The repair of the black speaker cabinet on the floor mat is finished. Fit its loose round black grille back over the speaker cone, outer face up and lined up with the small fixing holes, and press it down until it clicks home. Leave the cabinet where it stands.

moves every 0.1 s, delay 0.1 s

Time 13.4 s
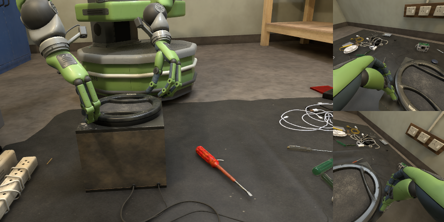C521 R445559408506599514560507420037t518515647i523567644m506566644e391436476 L485558449465590473422488561035t517484647i523434644m506434643e510459559

R515497516 L485497485t499500500
R513507513i500499500 L487507487
R508512507 L493512492
R503514502 L498514496
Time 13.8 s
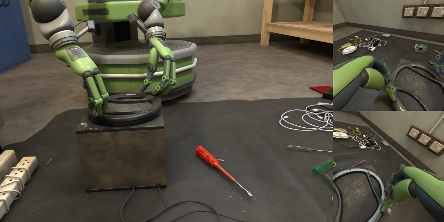C521 R449557412506599513560507420036t515515647i523566644m506566644e393431476 L481556445465590473422488561036t515484647i523434644m506434643e505463559

R501514500 L499513498
R500515501i500502501 L499513499
R499516502501500501500i500503501 L498514500
Rt500502500i500505502 Lm500496503
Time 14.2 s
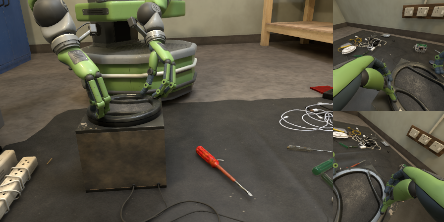C521 R450558412507599513559506420036t515513646i523563642m506565643e394432475 L482558444466590472422489561033t515484647i523435643m506437641e503467560

Rt500503500i500506503
Ri500505502 Li500497501m500493505
Rt500510501i500499501m500499500 Lt499500500i500496501m500492505
Rt501518501i499494499m500497499 Lm501491506
Rt501521501i499492499m500496499 Li500495502m501490506
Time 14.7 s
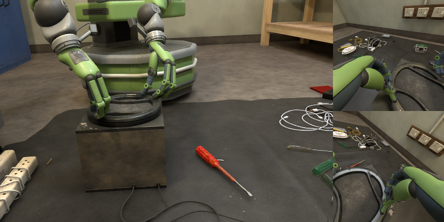C521 R450559412507599512559506420034t515514646i523562642m506564642e394433475 L482559443466590472421490561033t515485646i523436643m506438641e502468560

R498511504t500515501i499496500m500498500 L497509502t499506499i499489501m501483506
R497506504t499499501i500506502m500507501 L497504502t499514499i499481501m500474506
R498496503t498484499i501520503m500516502 L499494502t500518498i499476501m500468505
R499484502t498479498i501522503m500518502 L501483502t500511498i500480500m500469504
